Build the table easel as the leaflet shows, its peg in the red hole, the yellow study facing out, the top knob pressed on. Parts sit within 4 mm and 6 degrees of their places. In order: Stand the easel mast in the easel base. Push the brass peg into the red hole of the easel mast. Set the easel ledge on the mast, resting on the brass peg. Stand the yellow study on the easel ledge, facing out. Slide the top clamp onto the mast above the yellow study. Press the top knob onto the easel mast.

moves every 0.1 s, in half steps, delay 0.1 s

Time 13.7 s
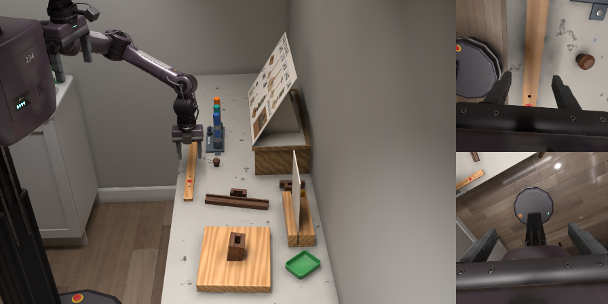C533 R404635555500600500466500406110e340568504 L458776662501600500600499500063e397672690

L497532498
L498538496
L498536499
L497530500
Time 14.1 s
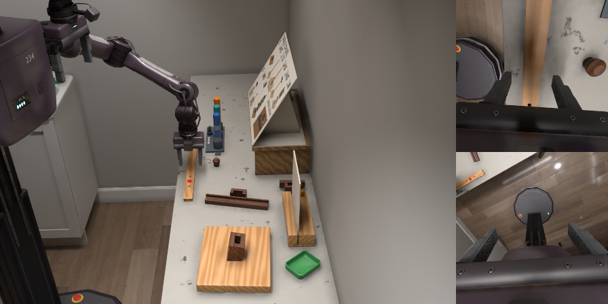C533 R404635555500600500466500406110e340568504 L458783662499600500600501500063e398677687

L496522499
L498512499
L498506499
hold
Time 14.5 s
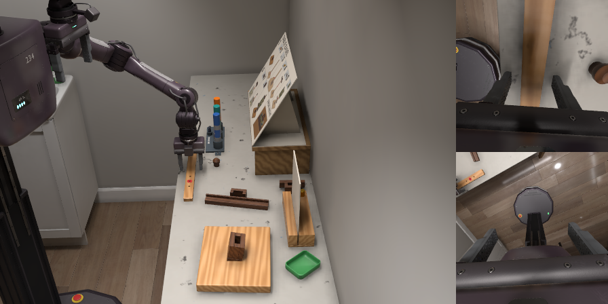C533 R404635555500600500466500406110e340568504 L458787662499600500600501500063e398680685

hold
L497496500500500500460
L497498500500500500460
L498498499500500500460
hold
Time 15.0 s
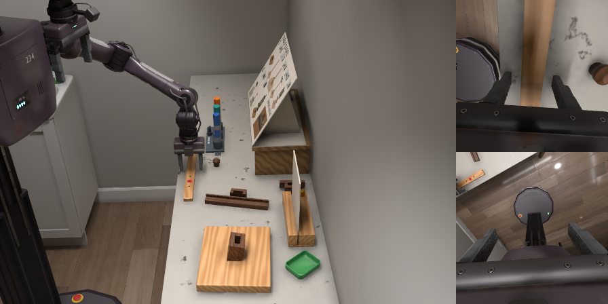C533 R404635555500600500466500406110e340568504 L458788662499600500600501500063e398680684

hold
L496498499501500498460
L496498499501500498466
L496498499500500500500
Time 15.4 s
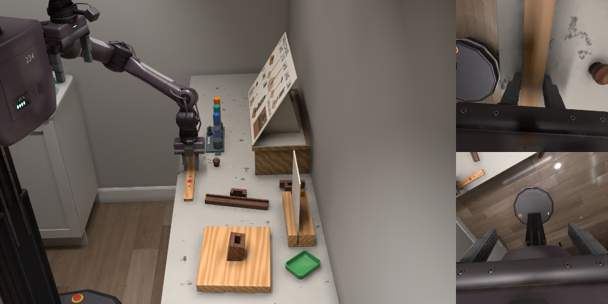C533 R404635555500600500466500406110e340568504 L458788662500600500600500500032e398680685

L498498499
hold
hold
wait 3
L498492499
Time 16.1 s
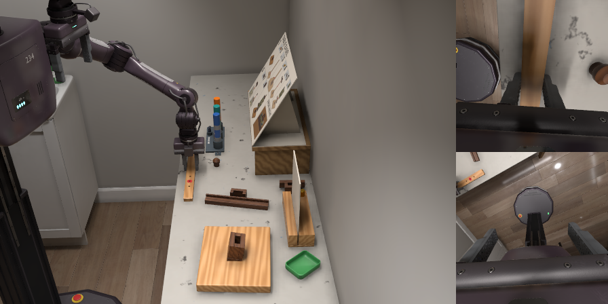C533 R404635555500600500466500406110e340568504 L458788662499600500600501500031e398680684

L497484498
L497470498
L496460495501500498500
L496446482504500495500
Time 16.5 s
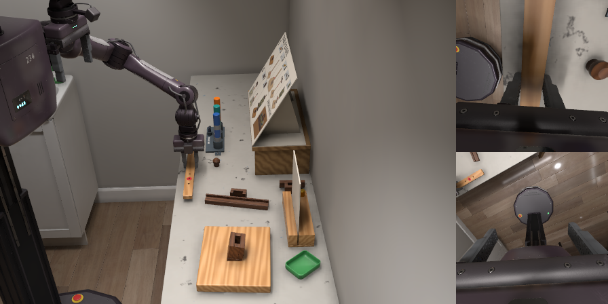C533 R404635555499600500466500406110e340568504 L458782662500600500600500500031e398677687

L493438465506502492500
L497440440508506486500
L499446420511510481500
L506452400513514475500
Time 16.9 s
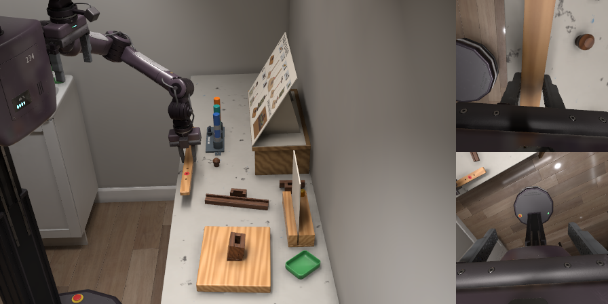C533 R403635555500600500466500406110e340568504 L458771652508599506600492497031e397673690

L514456389516520472500
L526456390517524470500
L536456393517528470500
L543454400518530471500
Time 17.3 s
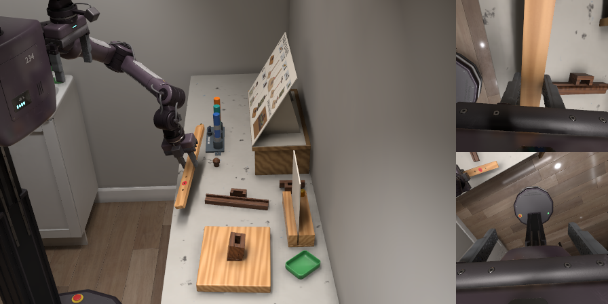C533 R404635555500600500466500406110e340568504 L463761629531594515594472479031e400680683

L547450405520532473500
L549448412522532474500
L550446415521530475500
L547442415521530475500
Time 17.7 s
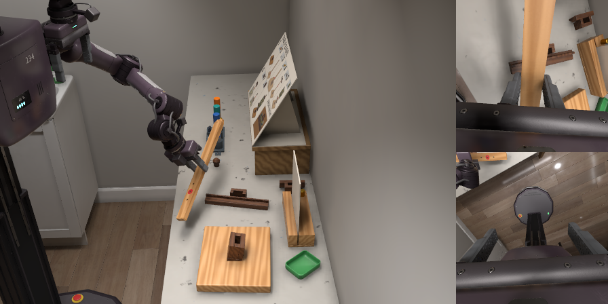C533 R404635555500600500466500406110e340568504 L476749606556581519576460449031e411687668

L546440417522530477500
L545440419521530478500
L545438419523530479500
L544436420524528478500
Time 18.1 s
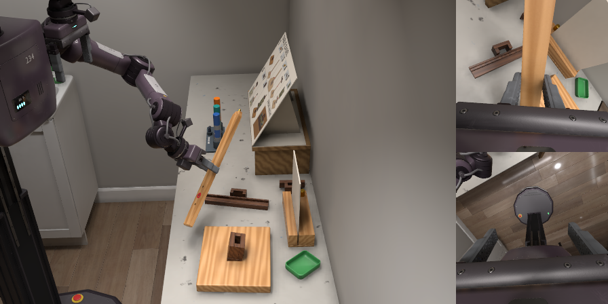C533 R404635555500600500466500406110e340568504 L486738590571569517557459429031e420683660

L542436416524528478500
L540436418524528478500
L539436417525526476500
L538438414528526476500
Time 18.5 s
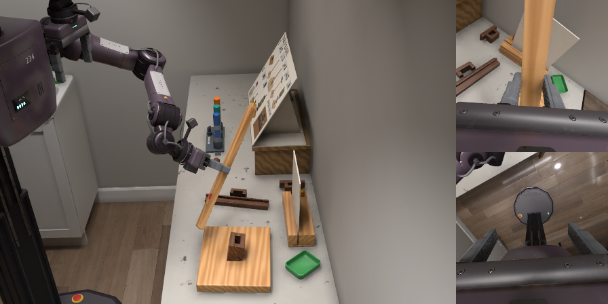C533 R404635555500600500466500406110e340568504 L496725572584552513534467412031e432672647

L539442412528528476500
L539454412527528473500
L539468417527526473500
L533482425526524475500
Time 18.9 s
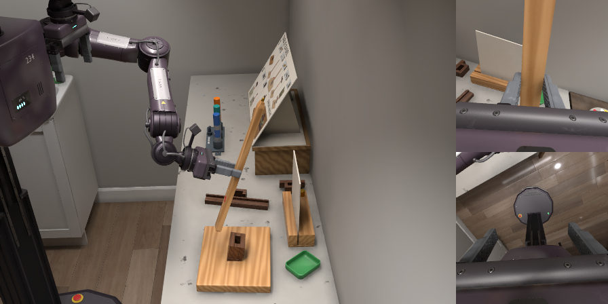C533 R404635555500600500466500406110e340568504 L506714552595532504509484402031e440656629

L525494439521520478500
L514504458515514483500
L506508475509508492500
L500506490502504497500
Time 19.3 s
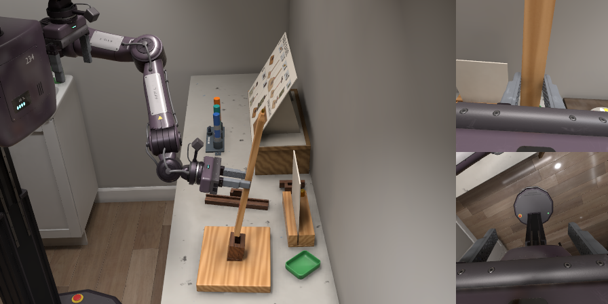C533 R404635555500600500466500406110e340568504 L511713540598518495495499400031e440648611

hold
L496500502500500500500
hold
hold
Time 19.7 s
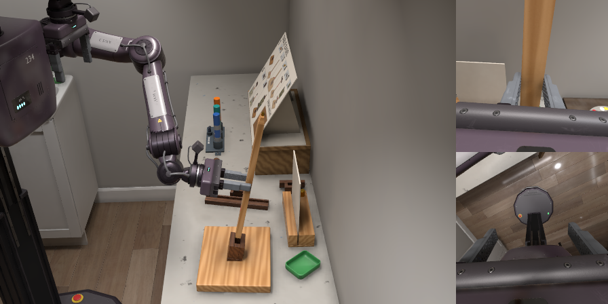C533 R403635555500600500466500406110e340568504 L512714540598517494494500400031e439648609

L497502500
L496506502
L493512502
L493516502501500498500
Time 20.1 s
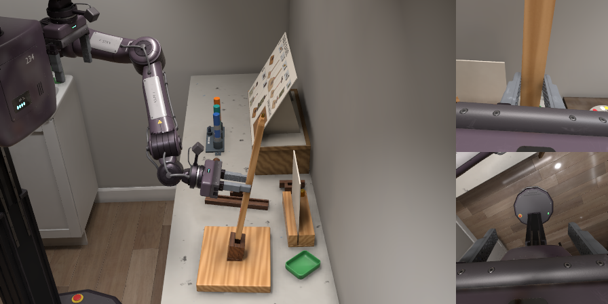C533 R404635555500600500466500406110e340568504 L511715540598517494494500400031e439649609

L494516501
L494514501
L494518501
L493522502
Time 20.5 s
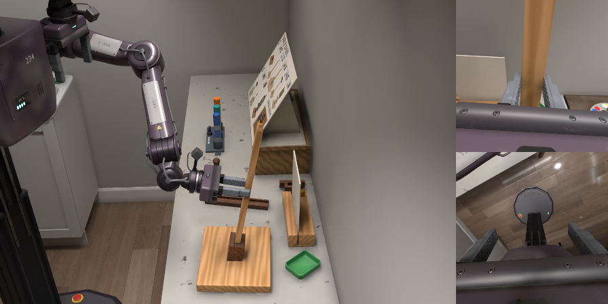C533 R403635555500600500466500406110e340568504 L511720540598517494494500400031e438652607

L492526501
L492526501
L492528501
L493526502
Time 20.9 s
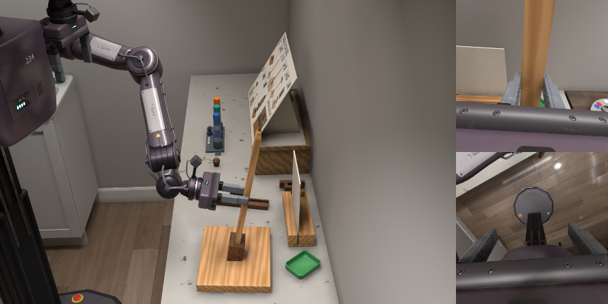C533 R404635555500600500466500406110e340568504 L510726540598517494494500400031e437655605

L493520502
L493514502
L494510501
L496504502
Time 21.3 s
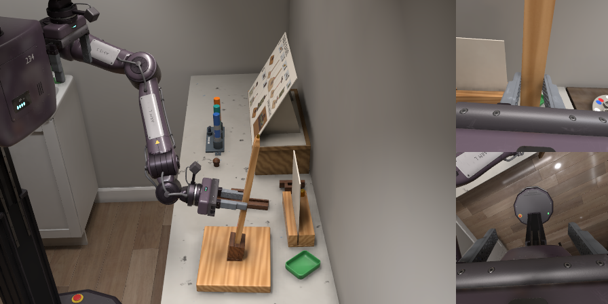C533 R404635555500600500466500406110e340568504 L509731540598517494494500400031e435658604

L496502502
hold
hold
hold
L499498502500500500500
